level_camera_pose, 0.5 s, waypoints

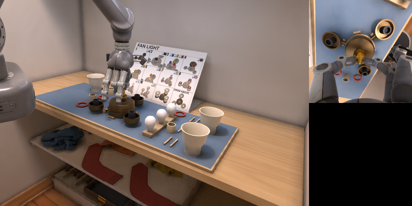R -120 325 909, 0 100 0, -28 0 -96, 20, tips 0 -24 158, 30 95 176, 0 19 160, -30 96 176. Base. Camera 440, 2 38 93, 100 -6 0
R470581477500600500472500404020t500500500i500500500m500500500r500500500 B500500500

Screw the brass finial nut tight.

R470581477500600500443500418005t500510495i500501500m500486493
